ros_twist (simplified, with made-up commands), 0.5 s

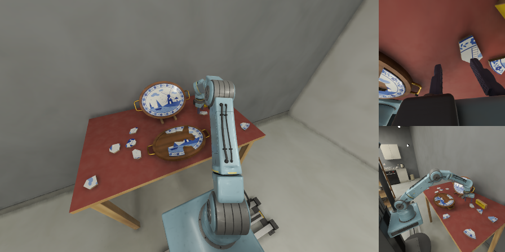R 663 -204 58, 0 0 -100, 59 -81 0, 50. Base. Camera 15 152 626, 66 -29 -69, -40 -92 0

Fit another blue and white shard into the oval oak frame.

twist: {linear: {x: 0.019, y: -0.084, z: -0.013}, angular: {x: 0.00, y: -0.01, z: 0.82}}
gripper: {position: 0.050}
cmd_vel: {linear: {x: 0.000, y: 0.000}, angular: {z: 0.000}}
